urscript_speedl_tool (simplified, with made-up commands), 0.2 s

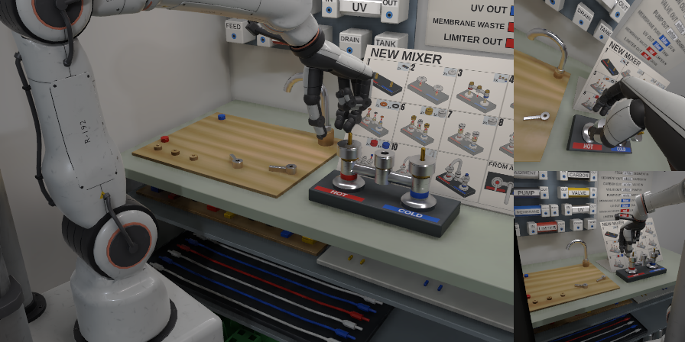R 137 433 1105, 2 100 -1, 81 -1 59, 38, tips 21 37 177, 34 95 178, 9 97 178, -14 57 94, -30 55 85. Base. Camera 587, -2 43 90, 100 4 0

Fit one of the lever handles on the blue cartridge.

speedl(in_tool([0.212, -0.029, -0.006, -0.03, 0.03, -0.34]), a=5)
rq_move(193)
set_thumb([0.001, 0.006, 0.000])
set_index([0.000, 0.000, 0.000])
set_middle([0.000, -0.006, 0.000])
set_ring([0.000, 0.000, 0.000])
set_little([0.000, 0.000, 0.000])
set_base([0.000, 0.000, 0.00])
